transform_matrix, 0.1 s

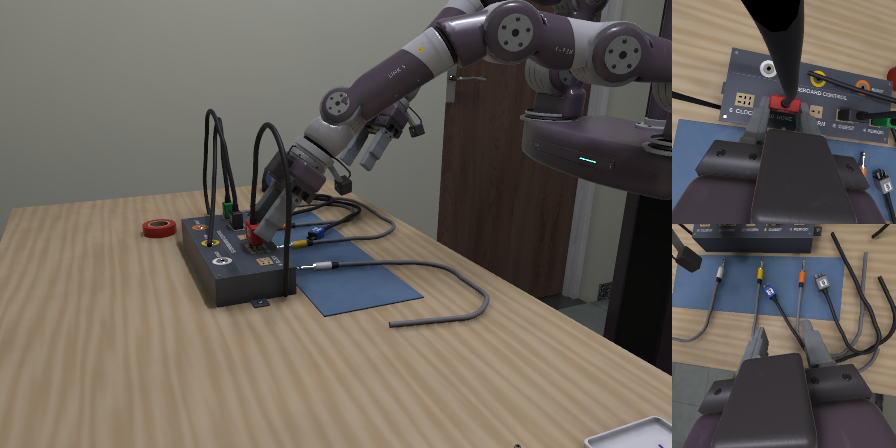R 525 -132 131, 58 27 -77, 41 -91 -1, 50. L 745 85 79, 62 8 -78, 16 -99 2, 39. Camera 839 950 366, -23 -92 -31, -97 24 1
right matrix: 0.704 0.413 0.578 0.525 0.315 -0.911 0.267 -0.132 0.637 -0.005 -0.771 0.131; gripper: 0.050
left matrix: 0.767 0.159 0.622 0.745 0.136 -0.987 0.085 0.085 0.627 0.020 -0.778 0.079; gripper: 0.039

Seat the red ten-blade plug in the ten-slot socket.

right matrix: 0.704 0.413 0.578 0.525 0.315 -0.911 0.267 -0.132 0.637 -0.006 -0.771 0.131
left matrix: 0.769 0.156 0.620 0.746 0.134 -0.988 0.082 0.086 0.625 0.020 -0.780 0.077; gripper: 0.029
